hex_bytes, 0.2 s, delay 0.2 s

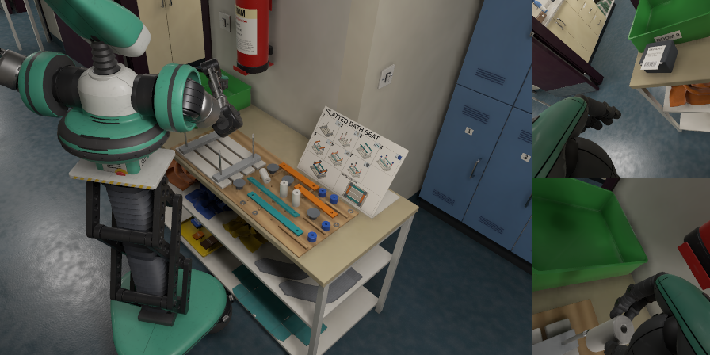R -206 974 1708, 3 100 0, 14 -1 99, 23, tips 15 28 124, 24 65 125, 7 67 125, -11 43 56, -22 42 51. L -754 889 1511, 0 100 -1, -17 -1 -99, 96, tips 15 12 123, 21 -106 124, 4 -106 125, -13 -107 122, -28 -104 102. Base. Camera 1220, 1 65 76, 100 -2 0

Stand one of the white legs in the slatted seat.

8048087FC800800800E7E800800800800800800800800800800800800800800800800800800800800800000800800800800800800800800800800800800800800800800800800
